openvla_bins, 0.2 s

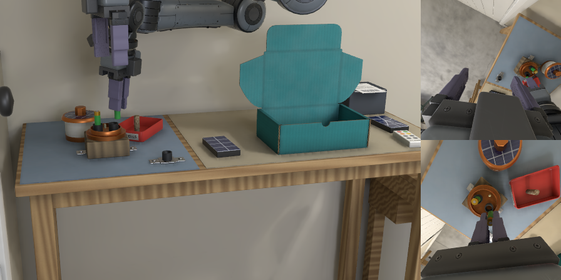R -213 -83 1345, -12 92 36, 43 -28 86, 13. L -188 -161 1100, -1 95 31, -47 -28 84, 94. Base. Camera 453, 1 -95 -31

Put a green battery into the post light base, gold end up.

121 127 128 127 130 130 0 128 128 128 128 128 128 255 128 128 128
